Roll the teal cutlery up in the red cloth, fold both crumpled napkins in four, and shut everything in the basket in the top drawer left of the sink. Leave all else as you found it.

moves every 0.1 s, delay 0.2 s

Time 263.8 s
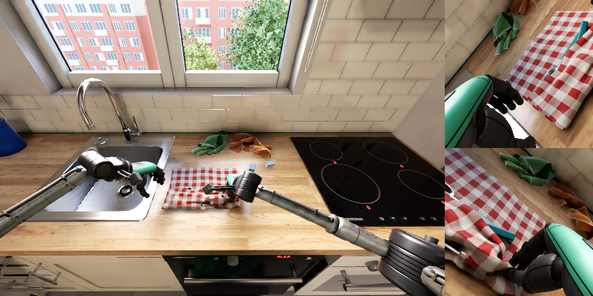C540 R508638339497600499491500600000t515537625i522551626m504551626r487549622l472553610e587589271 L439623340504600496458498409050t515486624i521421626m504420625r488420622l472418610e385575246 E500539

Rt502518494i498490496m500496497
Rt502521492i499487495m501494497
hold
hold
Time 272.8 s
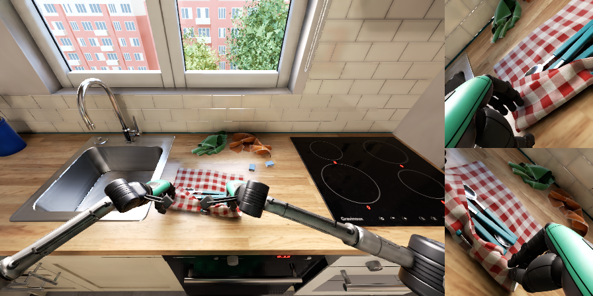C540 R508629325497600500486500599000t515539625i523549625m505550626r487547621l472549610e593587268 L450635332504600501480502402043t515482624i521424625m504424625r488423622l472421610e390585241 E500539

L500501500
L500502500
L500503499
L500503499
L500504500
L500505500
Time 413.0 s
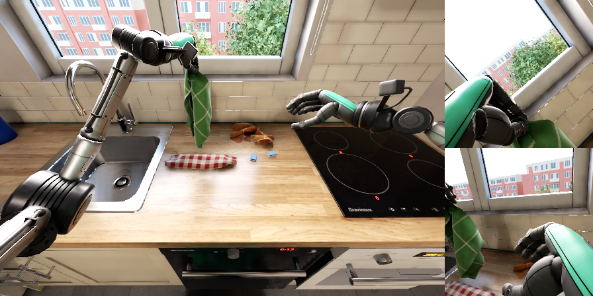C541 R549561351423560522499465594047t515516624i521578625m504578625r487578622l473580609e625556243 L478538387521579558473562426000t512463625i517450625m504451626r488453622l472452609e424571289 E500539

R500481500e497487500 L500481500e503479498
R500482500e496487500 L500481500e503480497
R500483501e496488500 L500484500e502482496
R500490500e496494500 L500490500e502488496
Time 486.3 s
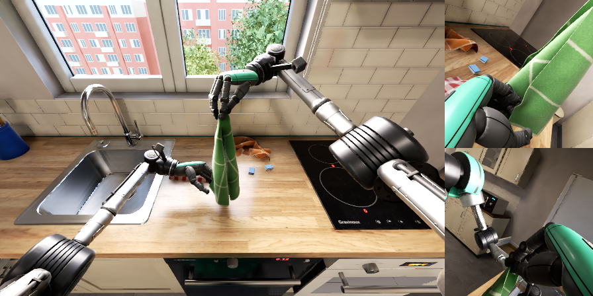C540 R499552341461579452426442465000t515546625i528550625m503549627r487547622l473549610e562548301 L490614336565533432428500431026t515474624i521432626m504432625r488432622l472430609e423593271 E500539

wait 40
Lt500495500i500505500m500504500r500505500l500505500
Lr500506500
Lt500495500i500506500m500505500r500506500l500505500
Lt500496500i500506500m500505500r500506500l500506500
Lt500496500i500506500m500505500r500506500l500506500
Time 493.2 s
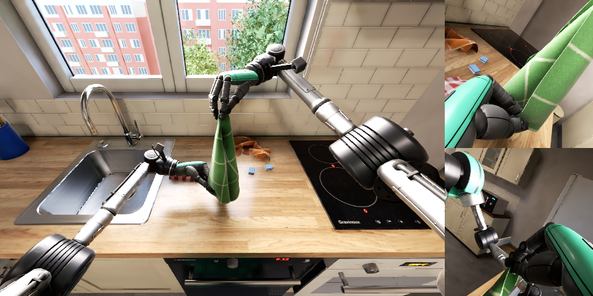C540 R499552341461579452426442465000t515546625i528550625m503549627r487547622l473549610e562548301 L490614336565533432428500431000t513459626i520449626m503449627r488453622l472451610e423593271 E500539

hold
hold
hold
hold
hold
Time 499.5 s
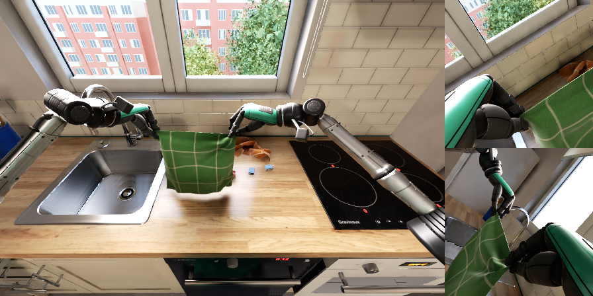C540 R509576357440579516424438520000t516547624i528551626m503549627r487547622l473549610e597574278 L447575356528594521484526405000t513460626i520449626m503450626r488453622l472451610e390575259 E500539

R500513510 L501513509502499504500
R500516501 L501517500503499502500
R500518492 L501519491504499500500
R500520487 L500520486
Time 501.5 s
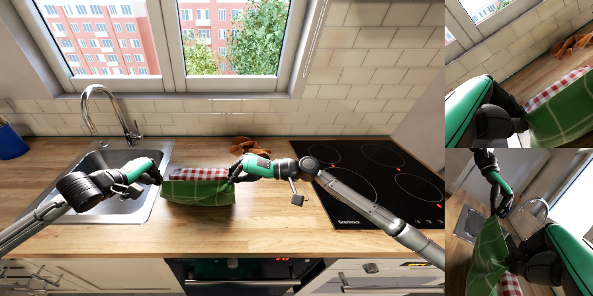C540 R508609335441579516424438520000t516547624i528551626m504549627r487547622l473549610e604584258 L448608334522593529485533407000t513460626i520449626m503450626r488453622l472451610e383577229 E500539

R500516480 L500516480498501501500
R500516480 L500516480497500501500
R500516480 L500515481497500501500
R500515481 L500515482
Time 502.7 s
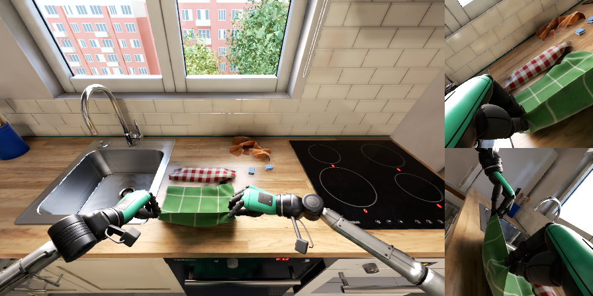C540 R508624317441579516424439520000t516547624i528551626m504549627r487547622l473549610e608587244 L448622316521595522484526405000t513460626i520449626m503450626r488453622l472451610e383575214 E500539

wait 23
B494500500
B480500500
B464500500
B455500501
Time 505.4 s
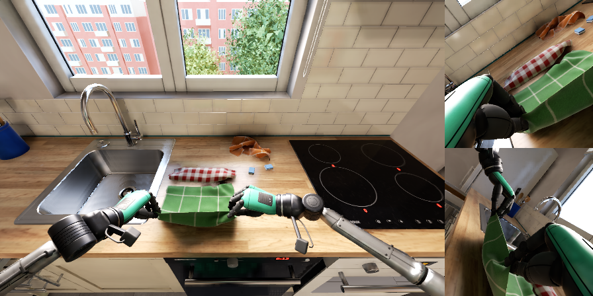C540 R508624317441579516424439520000t516547624i528551626m504549627r487547622l473549610e608587243 L448623316521595522484526405000t513460626i520449626m503450626r488453622l472451610e383575213 E500539

B455500501
B465500500
B481500500
hold
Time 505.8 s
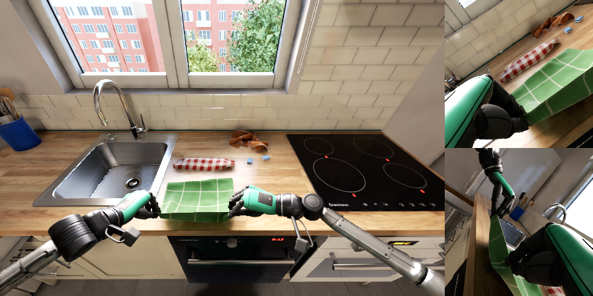C539 R508623318441579516424438519000t516547624i528551626m504549627r487547622l473549610e608588248 L448622317521595523484527405000t513460626i520449626m503450626r488453622l472451610e383575219 E500539

hold
hold
L500499497
hold
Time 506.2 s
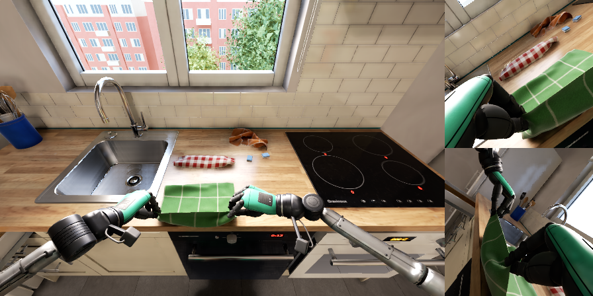C540 R508624316441579516424439520000t516547624i528551626m504549627r487547622l473549610e608587241 L448623316521595522484525405000t513460626i520449626m503450626r488453622l472451610e383575212 E500539

hold
hold
hold
hold
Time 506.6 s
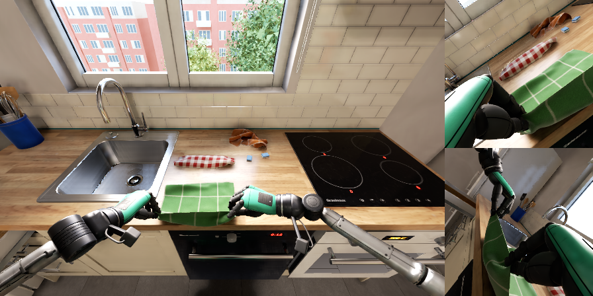C539 R508623317441579516424439520000t516547624i528551626m504549627r487547622l473549610e608587245 L448622317521595523484526405000t513460626i520449626m503450626r488453622l472451610e383575215 E500539

hold
hold
hold
hold
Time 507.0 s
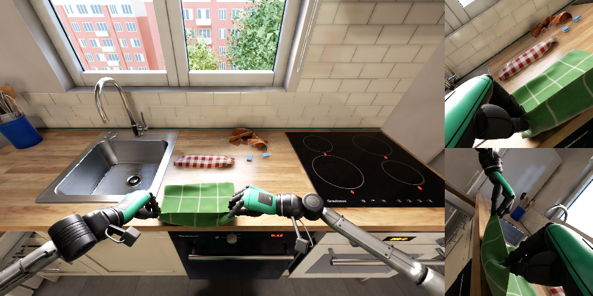C540 R508624317441579516424439520000t516547624i528551626m504549627r487547622l473549610e608587243 L448623316521595522484526405000t513460626i520449626m503450626r488453622l472451610e383575214 E500539

hold
hold
B495500500
B486500500
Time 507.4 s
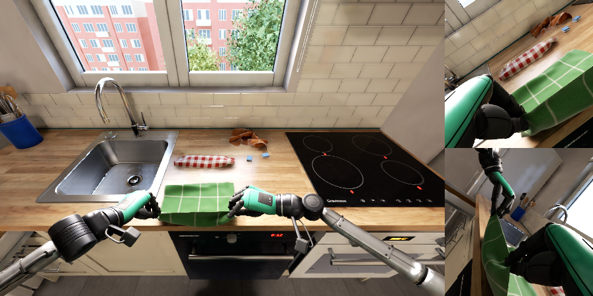C540 R508624317441579516424439520000t516547624i528551626m504549627r487547622l473549610e608587244 L448622316521595522484526405000t513460626i520449626m503450626r488453622l472451610e383575214 E500539

B480500500
B485500500
hold
hold
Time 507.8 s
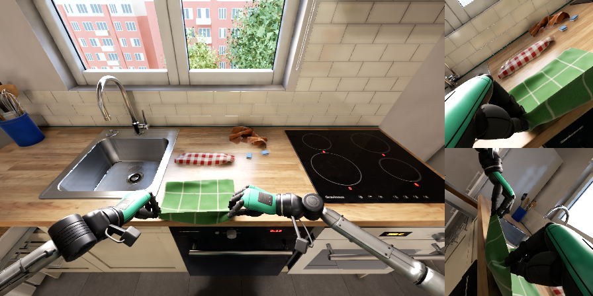C540 R508624317441579516424439520000t516547624i528551626m504549627r487547622l473549610e608587244 L448623316521595522484526405000t513460626i520449626m503450626r488453622l472451610e383575215 E500539

hold
hold
hold
hold
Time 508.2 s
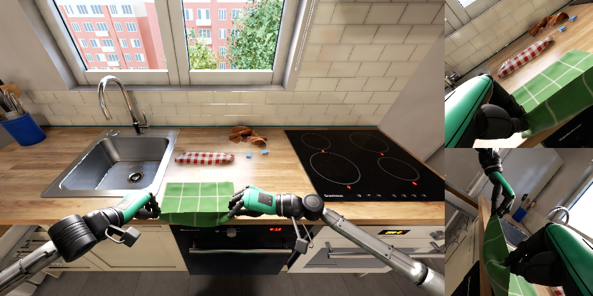C540 R508624316441579516424439520000t516547624i528551626m504549627r487547622l473549610e608587242 L448623316521595522484526405000t513460626i520449626m503450626r488453622l472451610e383575213 E500539

hold
hold
hold
hold
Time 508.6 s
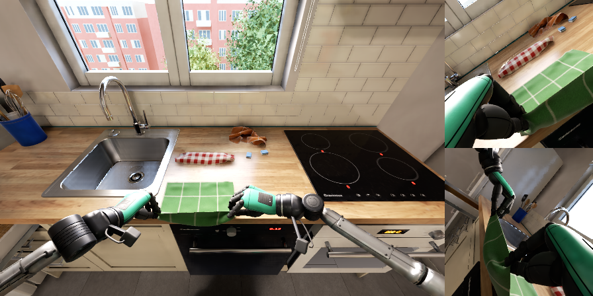C540 R508623317441579516424439520000t516547624i528551626m504549627r487547622l473549610e608587245 L448622317521595523484526405000t513460626i520449626m503450626r488453622l472451610e383575215 E500539

hold
hold
hold
hold
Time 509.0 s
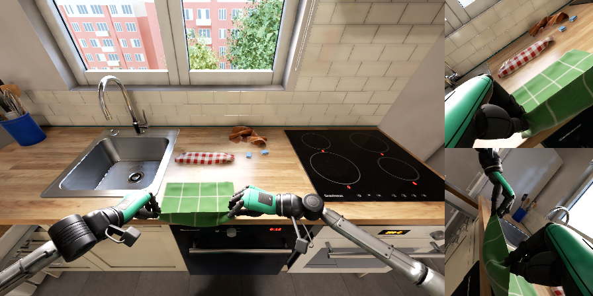C540 R508624317441579516424439520000t516547624i528551626m504549627r487547622l473549610e608587243 L448623316521595522484526405000t513460626i520449626m503450626r488453622l472451610e383575214 E500539

hold
hold
hold
hold
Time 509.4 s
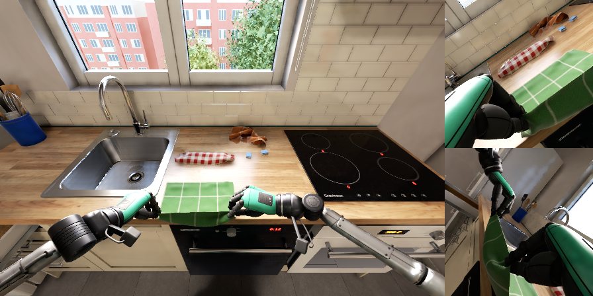C540 R508624317441579516424439520000t516547624i528551626m504549627r487547622l473549610e608587244 L448622316521595522484526405000t513460626i520449626m503450626r488453622l472451610e383575214 E500539

hold
hold
hold
hold
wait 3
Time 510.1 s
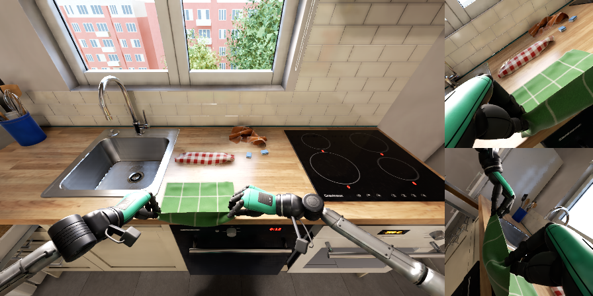C540 R508624317441579516424439520000t516547624i528551626m504549627r487547622l473549610e608587244 L448622316521595522484526405000t513460626i520449626m503450626r488453622l472451610e383575214 E500539

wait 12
R500499502 L500499502
R500498506 L500498506499500500500
R500496511500499500500 L500496511498500500500
R500494515500498500500 L500494515497500501500
R500493518500498500500 L500493518497500501500
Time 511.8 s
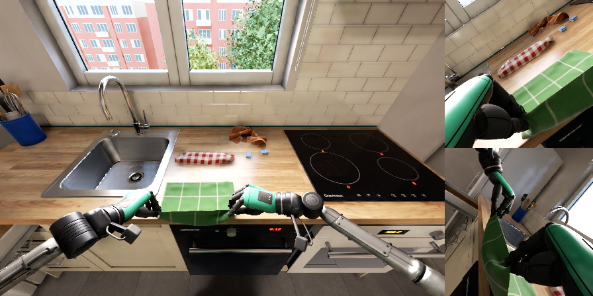C540 R508623318441579516424439520000t516547624i528551626m504549627r487547622l473549610e608588244 L448622318521595522484525404000t513460626i520449626m503450626r488453622l472451610e383575216 E500539

R500493519500498500500 L500493519497500500500
R500493520500498500500 L500492519497501500500
R500493520 L500493519497501501500
R500495519500499500500 L500495520496500501500
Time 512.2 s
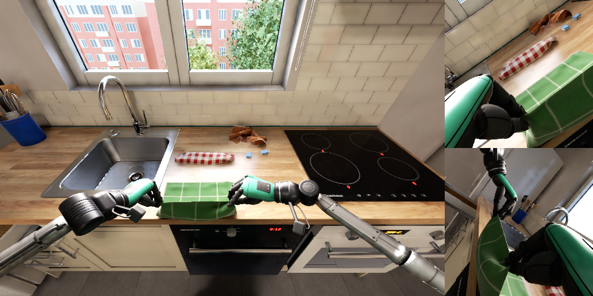C540 R508621325440579514423438517000t516547624i528551626m504549627r487547622l473549610e605588249 L448620325521596517484521403000t513460626i520449626m503450626r488453622l472451610e382576224 E500539

R500498519 L500498520495500501500
R500501520 L499501520494500501500
R500504520 L499504520494500501500
R500505520500500500500 L500505521493500501500
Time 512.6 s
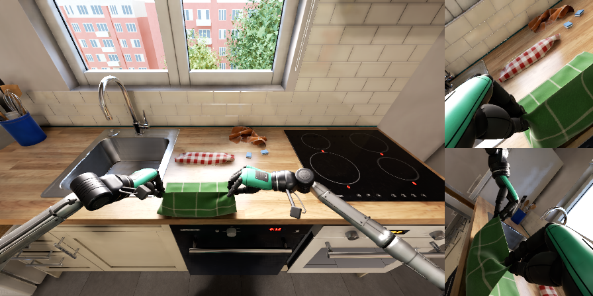C540 R508619333440579513423438516000t516547624i528551626m504549627r487547622l473549610e601589256 L448618333519598511483514402000t513460626i520449626m503450626r488453622l472451610e384579233 E500539

R500506520 L500505521493500501500
R500506520e489499516 L499505521493500501500
R500506519 L499506520493500501500
R500507518 L499507519493500502500
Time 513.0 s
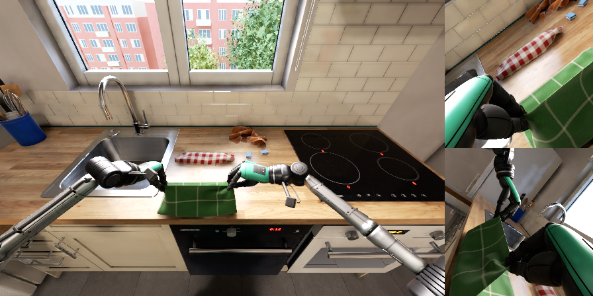C540 R508621342439579512423438516000t516547624i528551626m504549627r487547622l473549610e595591261 L448620341518598501483504402000t514459626i520449626m503450626r488453622l472451610e389582243 E500539

R499509517 L500509518494500502500
R499510517 L500511517494499501500
R500512515 L500512516494499501500
R500513515 L500514516494500501500
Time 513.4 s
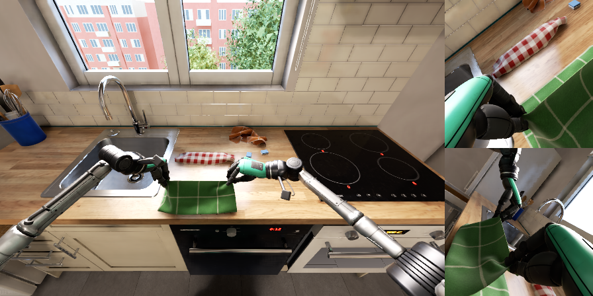C540 R507625349439579512423438516000t516547624i528551626m504549627r487547622l473549610e590590267 L448624348516598491483494402000t514459626i520449626m503450626r488453622l472451610e394585253 E500539

R500515514 L500514516494500502500
R500514515 L500514515494500502500
R500515515 L500514515494500501500
R500514514 L499515514494500501500
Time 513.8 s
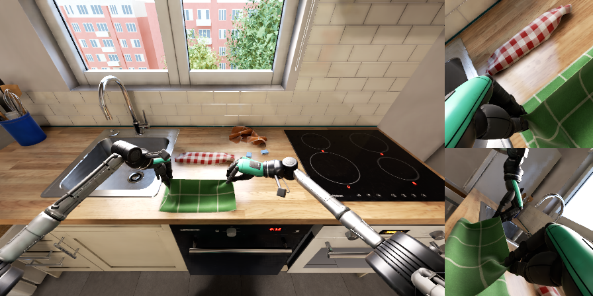C540 R507630355439579512423438516000t516547624i528551626m504549627r487547622l473549610e583591271 L447629354515597482483485403000t514459626i520449626m503450626r488453622l472451610e401586261 E500539

R500516513 L499516513494500501500
R500515512 L500516512494500502500
R500515510 L500514510494500502500
R500511506500500499500 L499511507495500501500
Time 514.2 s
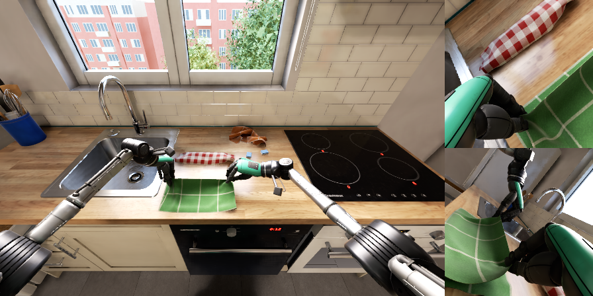C540 R507637360439579512423438516000t516547624i528551626m504549627r487547622l473549610e576590277 L447636360514595473483475405000t514459626i520449626m503450626r488453622l472451610e407586269 E500539

R500507504 L499507505497500501500
L500503502
hold
L500500500500499500500
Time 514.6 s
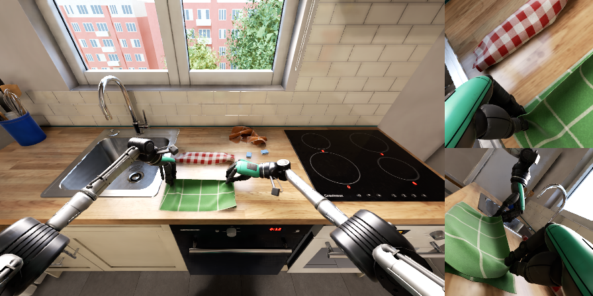C540 R507641363440579512423439516000t516547624i528551626m504549627r487547622l473549610e569588281 L447640362512594467484469406000t514459626i520449626m503450626r488453622l472451610e412585274 E500539

R500500500
hold
hold
R499500499 L499500499501501503500
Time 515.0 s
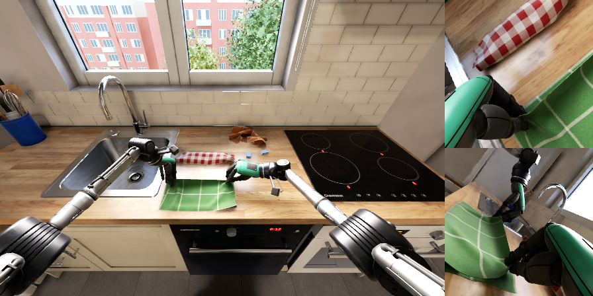C540 R507641363440579512423439516000t516547624i528551626m504549627r487547622l473549610e569587281 L447640363512594467484469406000t514459626i520449626m503450626r488453622l472451610e413584275 E500539

R498500498 L498500498501501506500
R498501498 L497501498501501508500
R498500498 L497501499501500508500
L498501500501500505500
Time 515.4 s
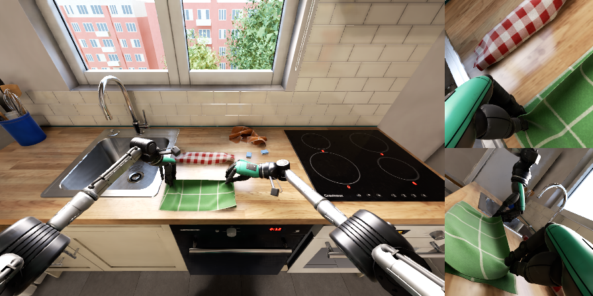C540 R507641363440579512423439516000t516547624i528551626m504549627r487547622l473549610e569588281 L446640362507594468485469406000t514459626i520449626m503450626r488453622l472451610e413584274 E500539

L499500500
hold
hold
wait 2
R500500500 L500500499
